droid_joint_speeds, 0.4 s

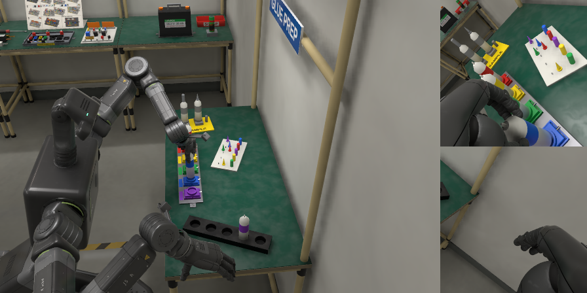R joints 127 81 -87 115 89 -83 29, 450 -368 1022, 0 0 -100, 100 9 0, 96, tips 15 -12 123, 21 106 124, 4 106 125, -13 107 122, -28 104 102. L joints 140 43 -130 123 87 -97 144, 432 281 894, 0 0 -100, -26 -96 0, 26, tips 16 -25 124, 24 -65 125, 6 -67 125, -10 -43 56, -22 -42 50. Torso joints 178. Base. Camera 418 -1005 1898, 8 80 -60, 99 -11 0

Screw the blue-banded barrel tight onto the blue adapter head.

[0.00, 0.00, 0.00, 0.00, 0.00, 0.00, 0.00, 0.00, 0.000, 0.000, 0.000, 0.000, 0.000, 0.000, 0.000, 0.000, 0.000, 0.000, 0.000, 0.000, 0.000, 0.000, 0.000, -0.08, -0.03, -0.03, -0.02, -0.04, 0.02, 0.03, 0.88, -0.004, 0.002, 0.002, 0.000, 0.000, 0.000, 0.000, 0.000, 0.000, 0.000, 0.000, 0.000, 0.000, 0.000, 0.000, 0.000, 0.000, 0.000, 0.000]
